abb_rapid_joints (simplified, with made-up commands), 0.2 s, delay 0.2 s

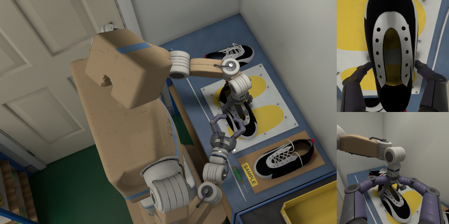R joints -16 21 -26 124 -21 -11 103, 332 -28 252, 63 78 -8, 78 -63 1, 23, tips 0 -20 130, 0 20 131. L joints 40 -11 -25 45 -56 -85 82, 413 80 41, 0 8 -100, -100 0 0, 94, tips 0 56 146, 0 -55 146. Torso joints 618. Base. Camera 51 -580 1660, 5 43 -90, 92 -37 -12
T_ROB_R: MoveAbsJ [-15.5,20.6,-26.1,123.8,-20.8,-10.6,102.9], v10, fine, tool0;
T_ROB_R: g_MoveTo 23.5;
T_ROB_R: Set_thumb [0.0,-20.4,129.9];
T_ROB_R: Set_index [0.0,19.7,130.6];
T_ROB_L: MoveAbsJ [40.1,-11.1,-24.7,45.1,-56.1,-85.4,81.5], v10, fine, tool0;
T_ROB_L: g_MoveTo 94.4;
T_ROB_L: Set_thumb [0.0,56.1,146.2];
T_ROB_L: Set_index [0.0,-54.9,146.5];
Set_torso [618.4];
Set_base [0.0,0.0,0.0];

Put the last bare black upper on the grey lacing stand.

T_ROB_R: MoveAbsJ [-15.5,20.6,-26.1,123.8,-20.8,-10.6,103.0], v10, fine, tool0;
T_ROB_R: g_MoveTo 23.7;
T_ROB_R: Set_thumb [0.0,-20.2,129.8];
T_ROB_R: Set_index [0.0,20.0,130.7];
T_ROB_L: MoveAbsJ [40.4,-10.7,-26.9,43.4,-53.6,-82.9,80.1], v50, fine, tool0;
T_ROB_L: g_MoveTo 79.5;
T_ROB_L: Set_thumb [0.0,41.1,146.5];
T_ROB_L: Set_index [0.0,-33.4,146.2];
Set_base [0.1,0.0,0.0];
